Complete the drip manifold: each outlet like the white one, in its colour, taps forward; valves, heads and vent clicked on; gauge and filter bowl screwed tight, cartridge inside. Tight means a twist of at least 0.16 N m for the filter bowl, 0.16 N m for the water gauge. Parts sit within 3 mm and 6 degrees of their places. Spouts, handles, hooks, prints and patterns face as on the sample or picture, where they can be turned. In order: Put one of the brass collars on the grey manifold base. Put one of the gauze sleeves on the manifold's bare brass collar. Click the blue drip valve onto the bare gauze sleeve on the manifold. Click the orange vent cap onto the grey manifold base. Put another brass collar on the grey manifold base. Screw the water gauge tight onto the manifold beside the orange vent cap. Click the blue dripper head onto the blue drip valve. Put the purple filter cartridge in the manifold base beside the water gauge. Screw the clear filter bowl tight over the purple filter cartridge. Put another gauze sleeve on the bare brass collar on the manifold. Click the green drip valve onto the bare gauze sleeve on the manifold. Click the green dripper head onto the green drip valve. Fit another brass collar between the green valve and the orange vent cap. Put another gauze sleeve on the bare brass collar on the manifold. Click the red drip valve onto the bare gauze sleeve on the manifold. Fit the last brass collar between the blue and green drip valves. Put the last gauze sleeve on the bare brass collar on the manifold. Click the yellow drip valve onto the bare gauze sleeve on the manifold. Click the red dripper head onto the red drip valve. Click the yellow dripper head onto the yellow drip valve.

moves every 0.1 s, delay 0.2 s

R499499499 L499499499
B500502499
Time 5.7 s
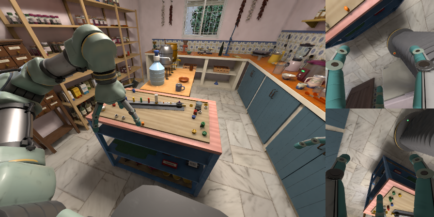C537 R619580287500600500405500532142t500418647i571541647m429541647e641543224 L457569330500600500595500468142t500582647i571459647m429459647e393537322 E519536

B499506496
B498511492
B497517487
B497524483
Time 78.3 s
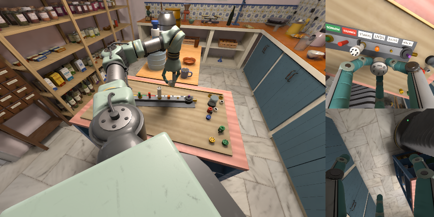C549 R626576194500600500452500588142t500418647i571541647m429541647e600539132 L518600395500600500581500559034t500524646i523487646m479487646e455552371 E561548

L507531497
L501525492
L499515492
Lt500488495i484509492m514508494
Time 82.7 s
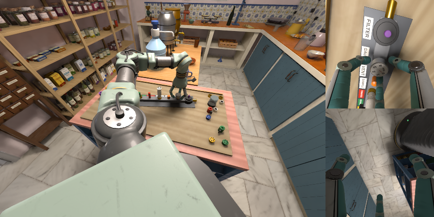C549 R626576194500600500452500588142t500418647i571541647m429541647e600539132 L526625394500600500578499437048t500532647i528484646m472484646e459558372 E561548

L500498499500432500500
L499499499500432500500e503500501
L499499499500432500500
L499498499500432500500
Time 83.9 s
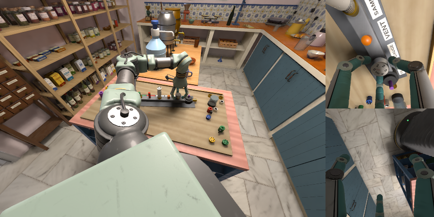C549 R626576194500600500452500588142t500418647i571541647m429541647e600539132 L526624394500600500476500597042t500529647i525485647m474485646e459561371 E561548

Lt500499499i496503500m504502500
Li496503500m504502500
Lt500495498i497502499m503502499
Lt500489497i491504496m508505496
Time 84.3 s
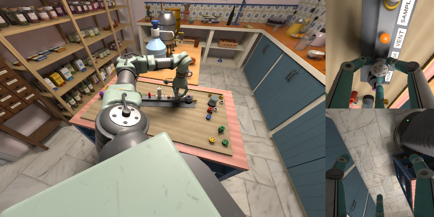C549 R626576194500600500452500588142t500418647i571541647m429541647e600539132 L526625394500600500440500580037t500527647i523487647m477486647e459561371 E561548

L500499499500504500500t500484495i485507493m514509493
L500498499500524500500t500484494i484509492m516510492
L500498498500547500500
L500498498500563500500
L500498498500569500500
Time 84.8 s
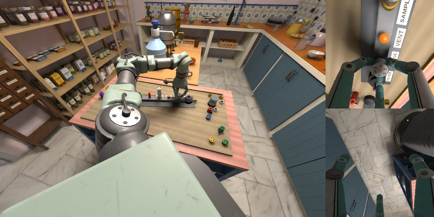C549 R626576194500600500452500588142t500418647i571541647m429541647e600539132 L526625394500600500453500588034t500525647i521487646m478487646e459561371 E561548

L500498498500571500500
L500498498500571500500
L500498498500571500500
L500498498500571500500
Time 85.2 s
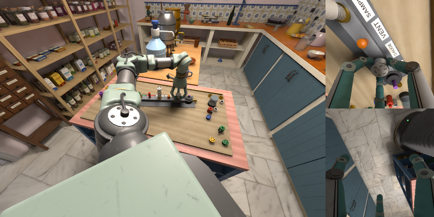C549 R626576193500600500452500588142t500418647i571541647m429541647e600539131 L526625394500600500533500594034t500525647i521487646m478487646e459560371 E561548

L500498498500571500500
L500498498500571500500
L500498498500571500500e503495501
L500498498500571500500
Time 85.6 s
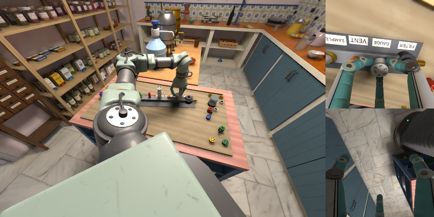C549 R626576193500600500452500588142t500418647i571541647m429541647e600539131 L526625394500600500593500536034t500525647i521487646m478487646e459559371 E561548

L499498498500571500500
L499498498500571500500
L499498498500571500500
L499498498500571500500
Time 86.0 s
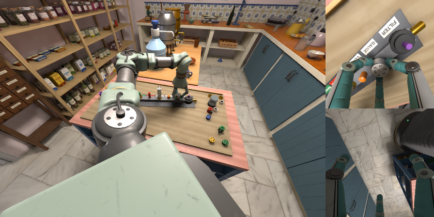C549 R626576193500600500452500588142t500418647i571541647m429541647e600539131 L526625394500600500588500453034t500524647i521487646m478487646e459558371 E561548

L499498498500571500500
L499498498500571500500i485511492m515511492
L499498498500571500500
L499498499500567500500t500490497i489509495m511509495
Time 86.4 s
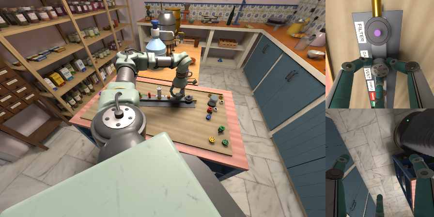C549 R626576193500600500452500588142t500418647i571541647m429541647e600539131 L526625394500600500521500402034t500524647i521487646m478486646e459557371 E561548

L499498499500549500500t500496499i496503499m504503499
L499498499500527500500t500501500i501500500m500499500
L499498499500499500500t500502500i502499500m498499500
L499498499500478500500t500503500i503499500m498498500
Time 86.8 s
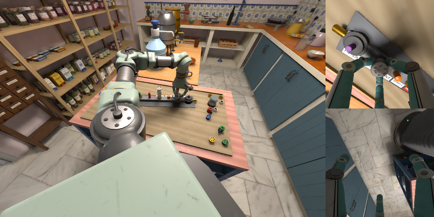C549 R626576193500600500452500588142t500418647i571541647m429541647e600539131 L526625394500600500451500413035t500525647i522486647m477486647e460556372 E561548

L500499499500457500500t500504500i503498500m497498500e503498501
L500499499500444500500t500505500i504498500m495498500
L500499499500436500500m497499500
L499498499500433500500
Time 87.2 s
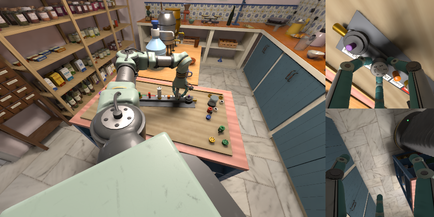C549 R626576194500600500452500588142t500418647i571541647m429541647e600539132 L526625394500600499478499402042t500529647i525485647m475484647e460556372 E561548

L499498499500433500500
L499498499500433500500i501500500
L499499499500433500500
L499499499500432500500
